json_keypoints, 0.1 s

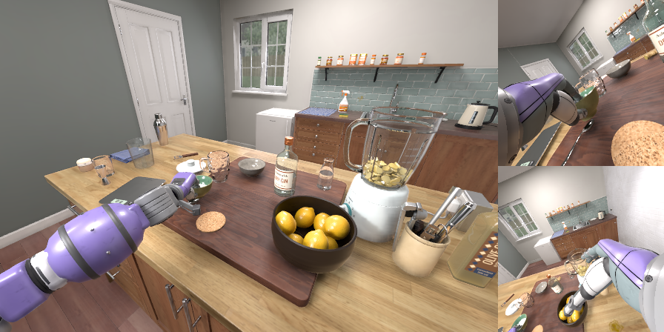R 300 -238 588, 64 46 -61, 61 -79 4, 96, tips 15 -12 123, 21 106 124, 4 106 125, -13 107 122. L 697 206 110, 57 0 -82, -82 0 -57, 0, tips 17 -43 122, 22 -57 125, 5 -56 123, -12 -61 122. Head 2 26. Camera 161 3 478, 90 3 -44, 4 -100 0
{"right": {"points": [222.6, -292.8, 661.0, 264.8, -191.8, 585.1, 335.0, -284.0, 590.0], "thumb": [14.9, -12.0, 123.1], "index": [21.1, 105.6, 124.2], "middle": [3.9, 106.3, 125.3], "ring": [-12.6, 106.7, 121.6]}, "left": {"points": [628.0, 206.1, 208.3, 688.4, 205.5, 104.1, 704.8, 205.5, 115.5], "thumb": [17.0, -42.9, 121.7], "index": [22.0, -57.2, 125.3], "middle": [4.7, -56.3, 123.3], "ring": [-12.0, -61.2, 121.6]}, "head": [0.035, 0.455]}

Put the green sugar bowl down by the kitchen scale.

{"right": {"points": [222.1, -292.9, 661.1, 264.4, -191.9, 585.1, 334.6, -284.2, 590.1]}, "left": {"points": [629.8, 253.8, 207.5, 691.0, 257.2, 103.9, 707.3, 258.3, 115.5], "thumb": [17.7, -67.5, 109.1], "index": [19.6, -36.9, 115.2], "middle": [4.8, -50.1, 119.7], "ring": [-12.0, -57.4, 120.6]}, "head": [0.033, 0.455]}
